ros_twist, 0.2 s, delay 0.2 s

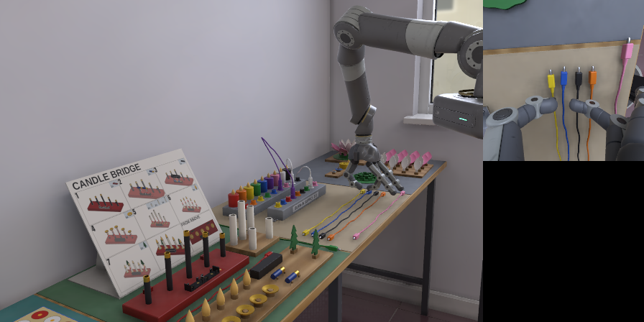R 183 -515 28, -3 4 -100, -69 72 5, 19, tips 0 -22 158, 30 124 157, 0 20 160, -30 124 157. Base. Camera 798 1182 570, -9 -97 -23, -99 10 -4

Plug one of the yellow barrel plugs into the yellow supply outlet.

twist: {linear: {x: 0.002, y: 0.007, z: -0.048}, angular: {x: 0.01, y: -0.02, z: 0.03}}
gripper: {position: 0.008}
thumb: {thumb_x: 0.000, thumb_y: 0.007, thumb_z: 0.000}
index: {index_x: 0.000, index_y: 0.000, index_z: 0.000}
middle: {middle_x: 0.000, middle_y: -0.009, middle_z: 0.000}
ring: {ring_x: 0.000, ring_y: 0.000, ring_z: 0.000}
cmd_vel: {linear: {x: 0.000, y: 0.000}, angular: {z: 0.00}}
